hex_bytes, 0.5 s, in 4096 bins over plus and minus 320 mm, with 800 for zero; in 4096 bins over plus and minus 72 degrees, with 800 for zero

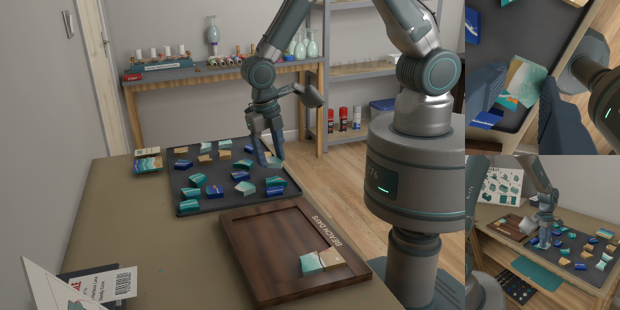R 94 451 1004, 19 98 8, 90 -20 39, 41. Base. Camera 515, -3 40 92, 100 8 0

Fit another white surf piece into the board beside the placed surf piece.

49472E7CB8166E5D7A976800800800
